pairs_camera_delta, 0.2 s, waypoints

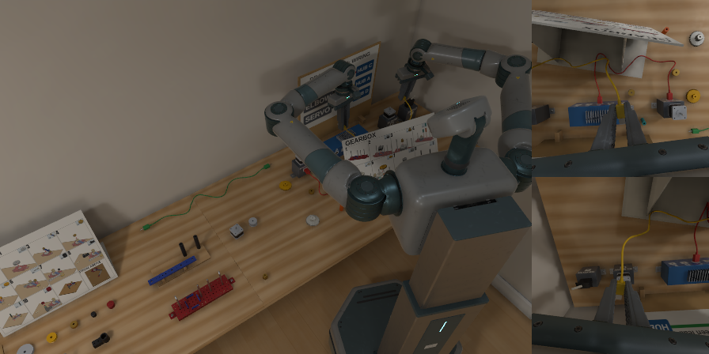R 612 -359 1888, 1 54 84, -95 28 -17, 16. L 325 -216 1782, 12 72 69, -79 49 -37, 16. Base. Camera 1435, -6 -66 -75

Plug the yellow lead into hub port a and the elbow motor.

R: position x=+12 y=+54 z=+43 rotation rx=-0.7 ry=-4.8 rz=-5.7 grip=-16 | L: position x=+12 y=+53 z=+42 rotation rx=+0.1 ry=+2.0 rz=+2.3 grip=-16 | base forward=+0 left=+0 turn_left=+0.0
